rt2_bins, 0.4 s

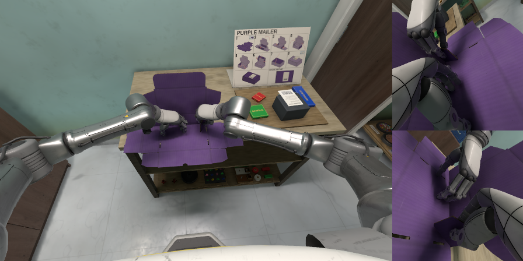R 636 -87 867, 35 1 -94, 39 91 16, 0, tips 17 43 133, 18 55 135, 7 49 68, -11 47 60. L 613 51 838, 8 0 -100, -25 97 -2, 70, tips 11 -6 134, 26 -95 135, 6 -90 135, -11 -89 131. Base. Head -5 52. Camera 124 -8 1477, 61 -6 -79, -9 -100 0

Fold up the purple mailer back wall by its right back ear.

0 125 127 124 128 128 122 255 128 128 128 128 128 128 128 128 128 128 128 128 104 128 156 126 127 123 255 131 111 122 127 143 124 128 141 126 128 134 128 128 128 128 128 128
